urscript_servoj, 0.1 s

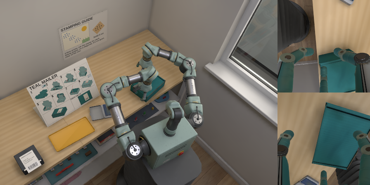R joints 112 29 -97 78 -114 121 4, 560 -180 980, 0 -1 -100, -100 -6 0, 142, tips 0 -83 147, 70 41 146, -70 41 147. L joints 109 1 -80 98 -122 129 90, 400 -59 982, 11 9 -99, 78 62 14, 54, tips 0 35 147, 30 -17 147, -30 -17 147. Torso joints 226. Base. Camera -400 607 2360, 47 -38 -79, -50 -86 11
servoj([1.9556, 0.5019, -1.6934, 1.3573, -1.9872, 2.1073, 0.0741]) # right
rq_move(0) # right
set_thumb([0.000, -0.083, 0.147]) # right
set_index([0.070, 0.041, 0.146]) # right
set_middle([-0.070, 0.041, 0.147]) # right
servoj([1.9006, 0.0260, -1.4021, 1.7089, -2.1272, 2.2551, 1.5756]) # left
rq_move(158) # left
set_thumb([0.000, 0.035, 0.147]) # left
set_index([0.030, -0.017, 0.147]) # left
set_middle([-0.030, -0.017, 0.147]) # left
set_torso([0.226])
set_base([0.000, 0.000, 0.0000])

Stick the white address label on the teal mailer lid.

servoj([1.9549, 0.5016, -1.6934, 1.3566, -1.9876, 2.1063, 0.0741]) # right
set_thumb([0.000, -0.082, 0.147]) # right
set_index([0.070, 0.041, 0.147]) # right
set_middle([-0.070, 0.041, 0.146]) # right
servoj([1.9004, 0.0259, -1.4030, 1.7076, -2.1274, 2.2548, 1.5744]) # left
rq_move(159) # left
set_thumb([0.000, 0.035, 0.146]) # left
set_index([0.031, -0.017, 0.147]) # left
set_middle([-0.030, -0.018, 0.147]) # left
set_base([-0.027, 0.004, 0.1214])
